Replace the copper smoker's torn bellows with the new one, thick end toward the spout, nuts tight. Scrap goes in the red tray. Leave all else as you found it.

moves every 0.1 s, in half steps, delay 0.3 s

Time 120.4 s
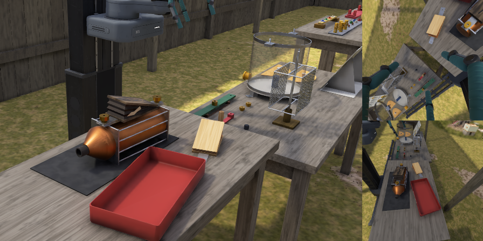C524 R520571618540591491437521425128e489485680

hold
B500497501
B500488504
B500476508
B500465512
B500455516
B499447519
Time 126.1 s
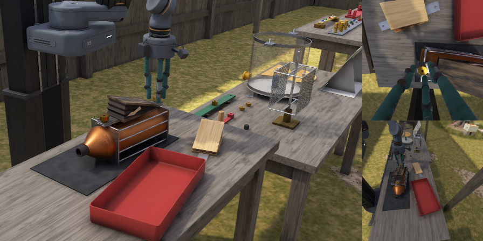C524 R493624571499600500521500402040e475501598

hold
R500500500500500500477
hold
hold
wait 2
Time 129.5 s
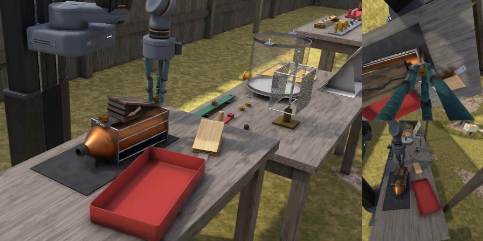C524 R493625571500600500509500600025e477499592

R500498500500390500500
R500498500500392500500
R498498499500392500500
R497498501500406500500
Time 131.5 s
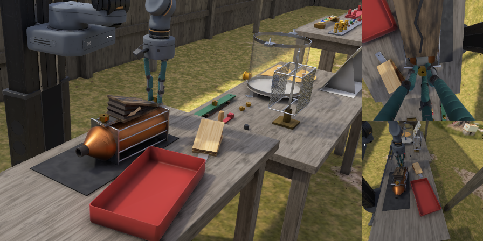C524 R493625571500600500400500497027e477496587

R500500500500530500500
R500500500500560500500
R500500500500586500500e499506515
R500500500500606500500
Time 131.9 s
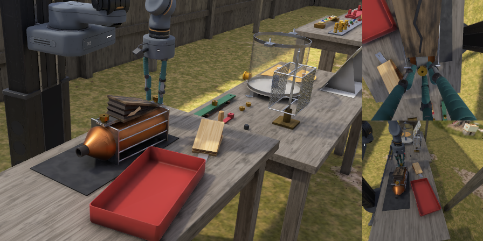C524 R493625571500600500400500501035e477496587

R499500502499614502500
R500500500499616502500
R501500498500616500500
R500500500500618500500
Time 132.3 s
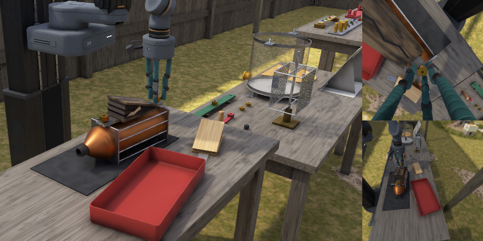C524 R493625571500600500424500565035e477497589

R500500500500618500500
R500500500500616500500
R500500500500616500500
R501500498499616502500
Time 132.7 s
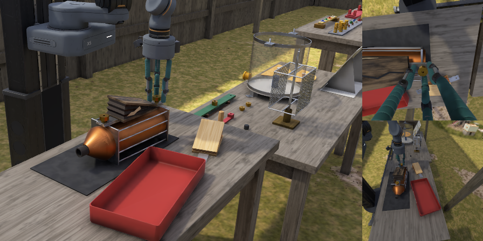C524 R493625571500600500503500600035e477498592

R500500500499616502500
R502500501498616499500
R500500500498616499500
R500498500500616500500
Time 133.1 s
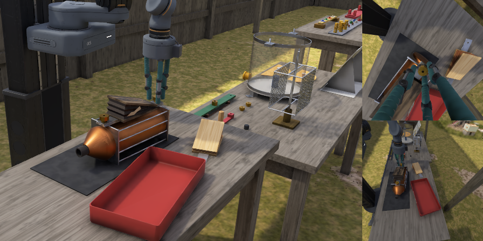C524 R493625571499600500580500561035e476499593

R500500500500616500500
R500500500500616500500
R500500500500616500500e493506514
R500500500499618502500
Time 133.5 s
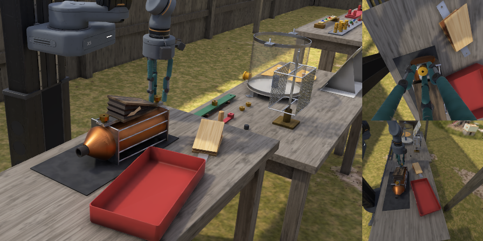C524 R493625571500600500597500476035e476500595

R500500500499616502500
R502500501500616500500
R500500500500608500500
R500500500500594500500
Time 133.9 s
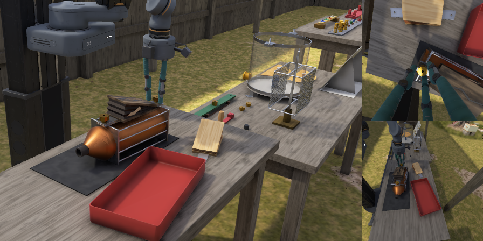C524 R493625571500600500543500410035e475502597

R500500500500556500500
R500500500499518502500
hold
hold
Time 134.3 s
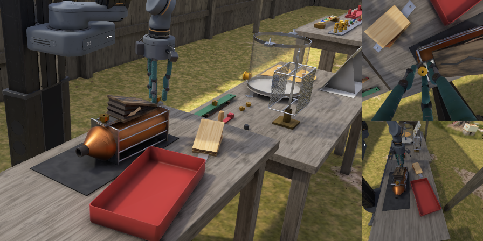C524 R493625571500600500470500405035e474502598

hold
hold
hold
R500502500
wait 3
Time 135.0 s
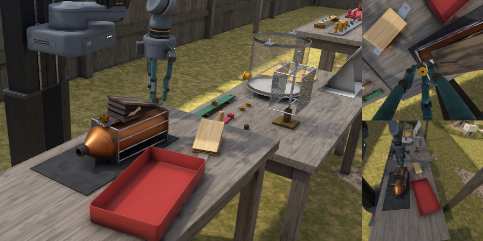C524 R493625571499600500467500406035e474502599

R500500500500500500484
hold
hold
hold
hold
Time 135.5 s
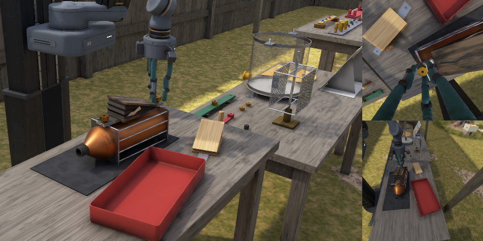C524 R493625571499600500467500406034e475503599

hold
R500500500500492500500
R500500500500478500490
R500500500500452500500
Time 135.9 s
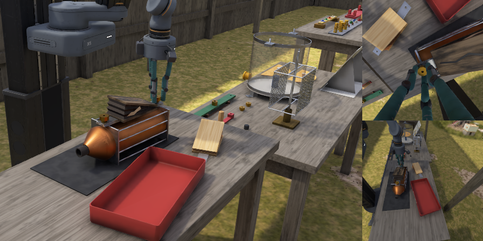C524 R493625571499600500467500406026e475503599

R500500500500420500500
R500500500501398498500
R500500500501392498500
R500500500500392500500
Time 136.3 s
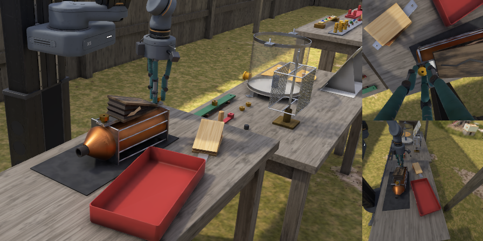C524 R493625571499600500486500401025e475502598

R500500500500392500500
R500500500500390500500
R500500500500390500500
R500500500500390500500
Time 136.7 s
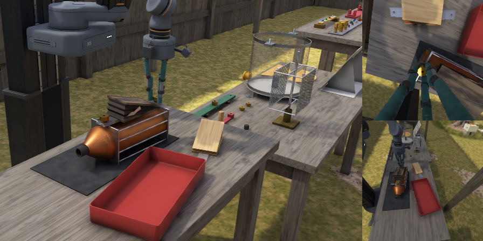C524 R493625571499600500561500421025e475501597

R499500502500392500500e501498498
R499500502502392501500
R499500502502392501500
R500500500502390501500
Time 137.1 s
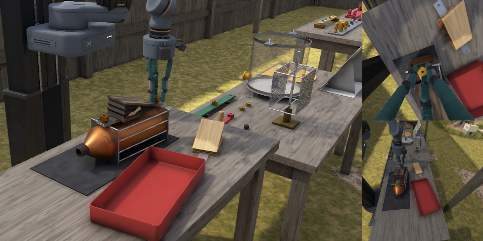C524 R493625571500600499600500492025e476500595

R500498500502390501500
R498498499502392501500
R498498499502390501500
R498498499500392500500
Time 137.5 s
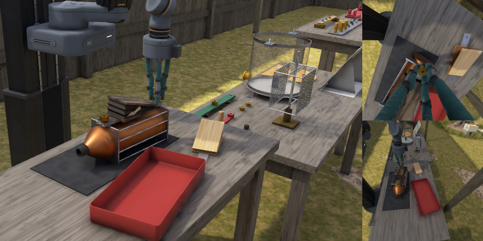C524 R493625571500600499573500569025e476499594

R500498500500392500500
R500498500500390500500
R499498497500390500500
R498498499499390502500
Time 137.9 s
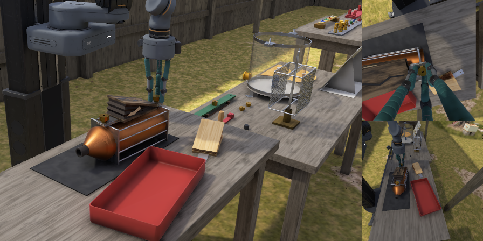C524 R493625571500600500499500600025e477498592

R498498499499390502500
R498498499500390500500
R500498500500392500500
R500498500500408500500
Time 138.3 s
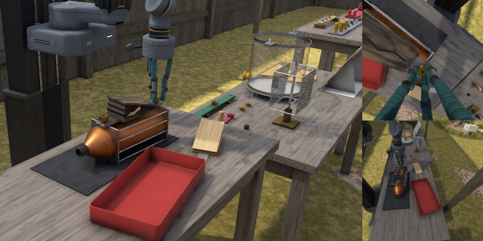C524 R493625571500600500425500566025e477497589

R500500500500438500500
R500500500500466500500
hold
hold
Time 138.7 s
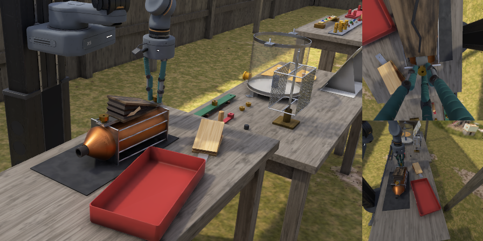C524 R493625571500600500400500494025e477496587

hold
R500500500500500500510
hold
hold
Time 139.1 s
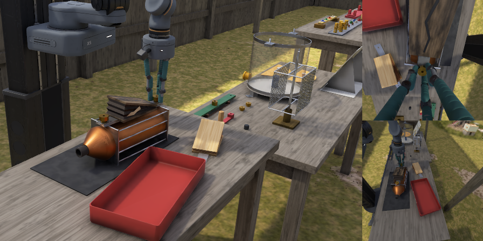C524 R493625571500600500402500479025e477496586

hold
hold
hold
R500500500500512500500e499502511
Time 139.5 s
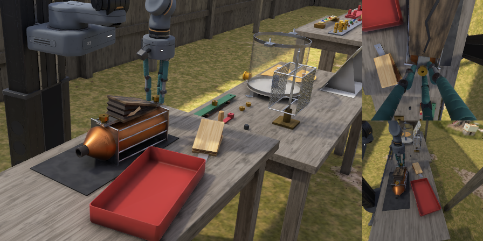C524 R493625571500600500402500479035e477496586

R500500500500530500500
R499498502499558502500
R501498498499590502500
R501500498500610500500
R500500500500616500500
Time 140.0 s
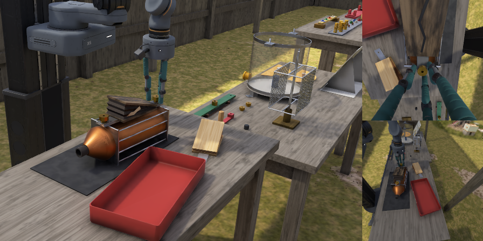C524 R493625571500600500400500495035e477497588

R499500502500616500500
R500500500500616500500
R500500500500616500500
R500500500499616502500
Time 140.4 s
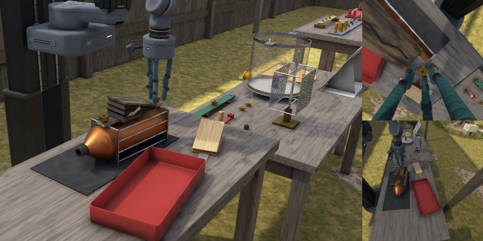C524 R493625571500600500429500570035e477497590

R500500500499616502500
R500500500500616500500
R500500500498616499500
R500500500500616500500
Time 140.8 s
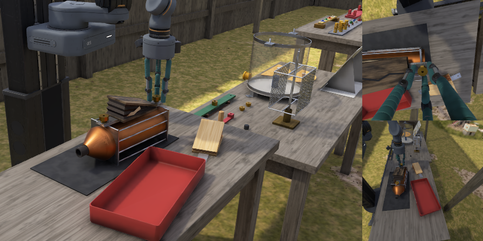C524 R493625571499600500510500600035e477498592

R502500501500616500500
R500500500500616500500e495510515
R500500500500616500500
R499500502499616502500
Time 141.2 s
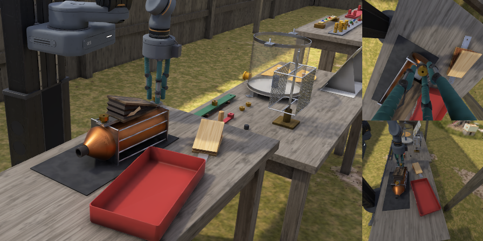C524 R493625571500600500583500555035e476499593

R500500500499616502500
R501500498498618499500
R500500500498616499500
R500500500500616500500
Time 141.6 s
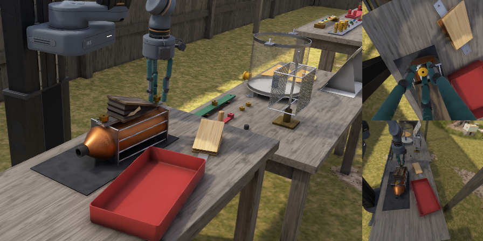C524 R493625571499600500595501470035e475501596

R500500500500616500500
R502500501500616500500
R500500500499600502500
R500500500499570502500
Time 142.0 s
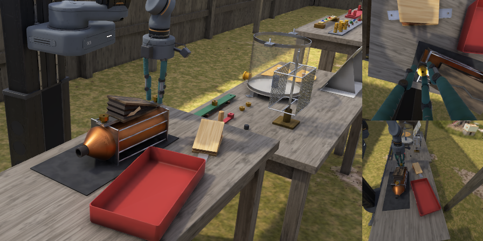C524 R493625571500600500537500407035e475501597

R500500500500542500500
R500500500500518500500
hold
hold
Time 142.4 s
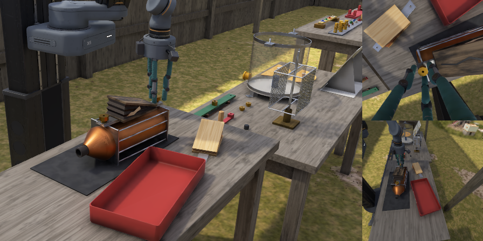C524 R493625571500600500472499404035e475502599

R500500500500498500484
hold
hold
hold
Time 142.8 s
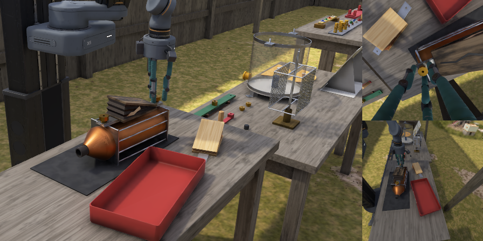C524 R493625571499600500468500405035e474502599

hold
hold
R502500501500498500500
R502500501500486500490
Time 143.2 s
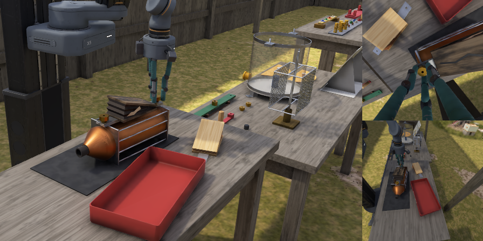C524 R493625571500600500468500405026e474502599

R502500501500466500500
R502500501500434500500
R500500500500406500500
R500500500500394500500
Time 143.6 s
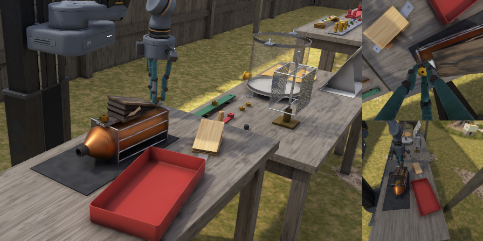C524 R493625571499600500476499403025e475502599

R500500500500392500500
R500500500500390500500
R500500500502392501500e501500498
R500500500502392501500
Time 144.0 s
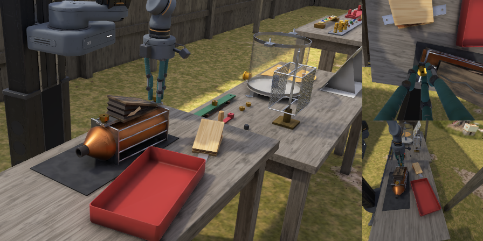C524 R493625571500600499545500411025e475501598

R500500500500390500500
R500500500500390500500
R498500499500392500500
R498500499500392500500
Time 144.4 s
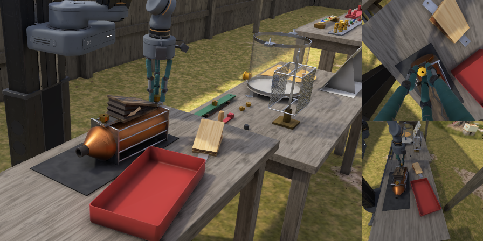C524 R493625571500600500596500473025e475501597

R498500499500392500500
R498500499500392500500
R498500499500390500500
R501500498500390500500
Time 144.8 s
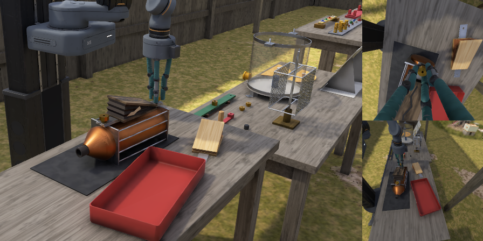C524 R493625571500600500585500553025e476500595

R501500498500392500500
R501500498500392500500
R498500499500390500500
R498500499500392500500
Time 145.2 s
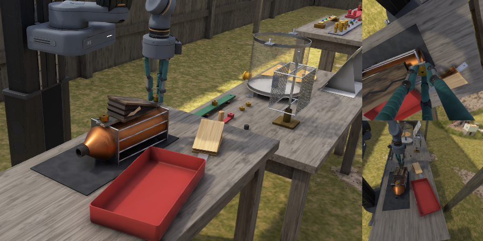C524 R493625571500600500518500598025e476498593

R500500500500392500500
R500498500499390502500
R500498500500390500500
R500500500500392500500
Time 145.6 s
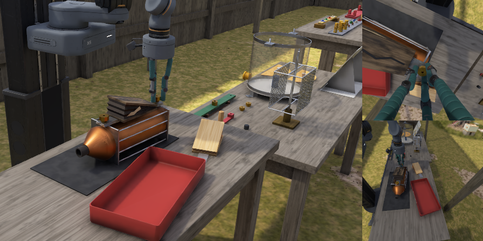C524 R493625571500600500439500579025e477497591

R498500499500396500500
R500500500500422500500
R500500500500454500500
R500500500500478500500
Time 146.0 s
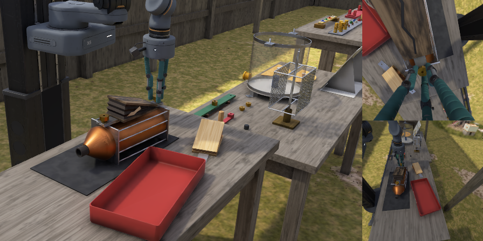C524 R493625571500600500400500509025e477496588

hold
hold
R500500500500502500510
hold
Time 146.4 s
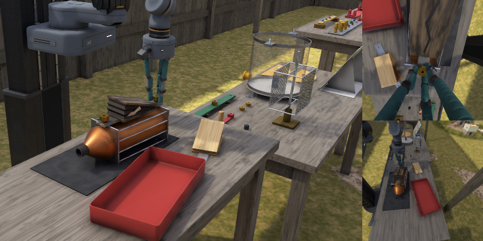C524 R493625571500600500403500477025e477496587

hold
hold
R500500500500504500500
R500500500500520500500
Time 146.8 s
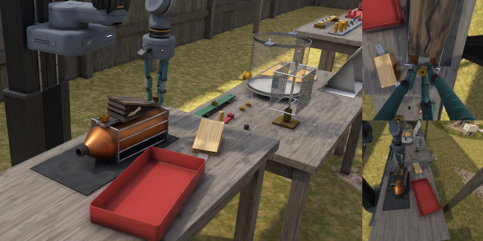C524 R493625571500600500403500478033e477496587

R500500500500544500500
R500500500500578500500
R500500500500604500500e496506518
R500500500500614500500
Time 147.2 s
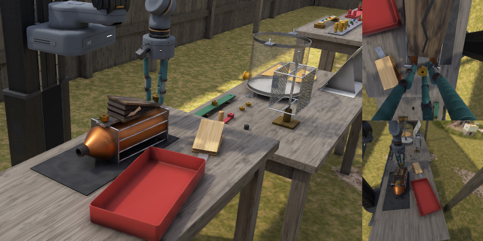C524 R493625571500600500401500489035e477496587

R499498502499616502500
R500500500499616502500
R500500500500616500500
R500500500500616500500
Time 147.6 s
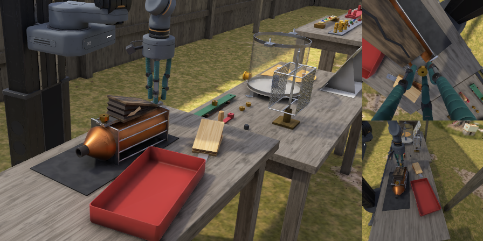C524 R493624571500600500422500562035e477497590

R500500500500616500500
R500500500500616500500
R503500499498616499500
R502500501500616500500
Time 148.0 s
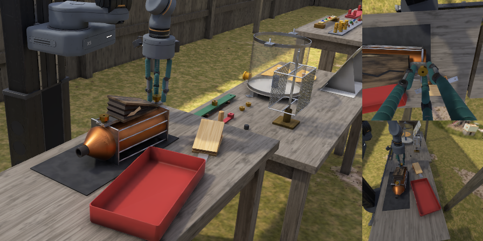C524 R493624571500600500498500600035e476498592

R499500502500616500500
R500500500500618500500
R500500500500616500500
R500500500500616500500
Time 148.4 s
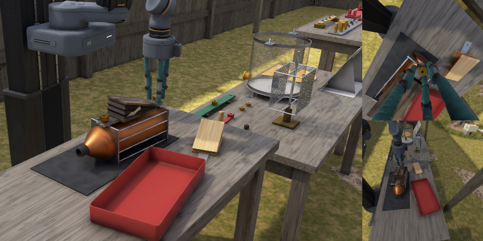C524 R493624571500600500577500564035e476499594

R500500500499616502500
R500500500499616502500
R500500500500618500500
R500500500498618499500e493506514
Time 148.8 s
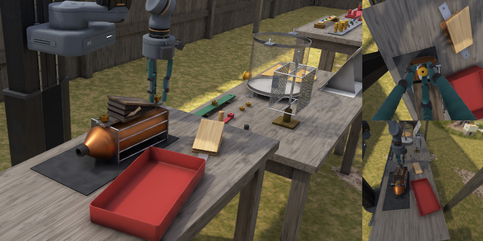C524 R493625571500600500598500481035e475500595

R500500500500616500500
R500498500500616500500
R501500498500612500500
R500500500499588502500
